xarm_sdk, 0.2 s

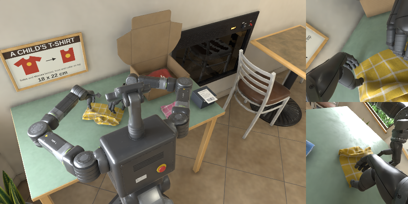R 484 -101 24, 0 0 -100, 5 100 0, 40, tips 15 20 124, 21 74 125, 4 74 125, -12 74 122, -28 76 109. L 611 28 24, 0 0 -100, -82 58 0, 40, tips 15 -19 124, 21 -74 125, 4 -74 125, -13 -74 122, -27 -76 109. Base. Camera -498 288 1157, 59 -39 -71, -51 -86 4
right.set_servo_cartesian([483.9, -101.1, 23.7, 180.0, -0.3, 177.3])
right.set_gripper_position(351)
right.move_thumb(15.1, 19.5, 124.1)
right.move_index(21.1, 74.0, 125.5)
right.move_middle(3.9, 74.4, 125.0)
right.move_ring(-12.3, 74.1, 121.6)
right.move_little(-28.1, 76.2, 109.3)
left.set_servo_cartesian([611.4, 27.8, 24.3, -179.9, -0.1, -125.3])
left.set_gripper_position(352)
left.move_thumb(14.9, -19.2, 124.0)
left.move_index(20.9, -74.1, 125.1)
left.move_middle(4.1, -73.7, 125.1)
left.move_ring(-12.9, -74.1, 121.8)
left.move_little(-27.3, -76.5, 109.4)
base.move(0.0, 0.0, 0.0)

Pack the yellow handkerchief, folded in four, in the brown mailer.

right.set_servo_cartesian([483.8, -101.9, 19.5, 180.0, -0.3, 177.3])
right.move_thumb(15.3, 19.4, 124.1)
right.move_index(21.6, 74.6, 125.5)
right.move_middle(3.9, 74.5, 124.9)
right.move_ring(-12.3, 74.3, 121.6)
right.move_little(-28.7, 76.5, 109.1)
left.set_servo_cartesian([611.2, 28.0, 19.0, -179.9, 0.0, -125.3])
left.set_gripper_position(358)
left.move_thumb(14.4, -18.7, 124.1)
left.move_index(20.7, -74.4, 124.9)
left.move_middle(4.1, -74.5, 124.5)
left.move_ring(-13.0, -74.3, 121.9)
left.move_little(-27.3, -77.0, 109.4)
